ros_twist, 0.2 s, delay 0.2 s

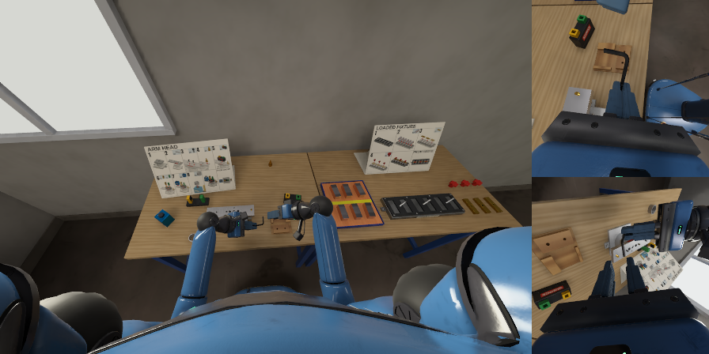R 414 -56 209, 24 65 -72, -20 76 62, 24. L 404 32 135, 19 -66 -73, -97 -1 -24, 4. Base. Camera 103 -5 889, 60 -4 -80, -7 -100 0

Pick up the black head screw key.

right_twist: {linear: {x: -0.023, y: 0.026, z: -0.015}, angular: {x: 0.05, y: 0.06, z: 0.02}}
right_gripper: {position: 0.024}
left_twist: {linear: {x: 0.001, y: 0.001, z: 0.001}, angular: {x: -0.04, y: 0.00, z: -0.01}}
left_gripper: {position: 0.000}
cmd_vel: {linear: {x: 0.000, y: 0.000}, angular: {z: 0.00}}
